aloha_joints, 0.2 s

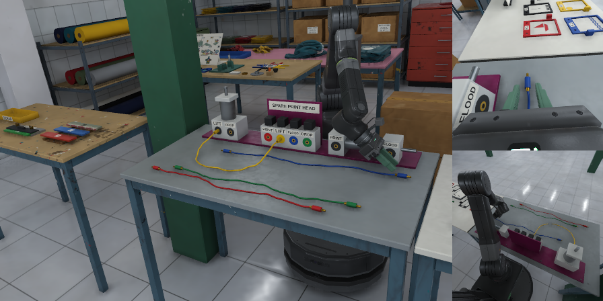R joints -29 40 91 67 46 68, 447 355 44, -3 74 -67, 100 4 0, 32. Torso joints 423. Base. Camera 1736 579 684, -75 -53 -40, -54 83 -11
[-0.505, 0.697, 1.597, 1.170, 0.804, 1.194, 0.29, 0.423, 0.000, 0.000, 0.000]

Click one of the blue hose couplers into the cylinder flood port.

[-0.534, 0.728, 1.598, 1.229, 0.743, 1.181, 0.29, 0.423, 0.000, 0.000, 0.000]
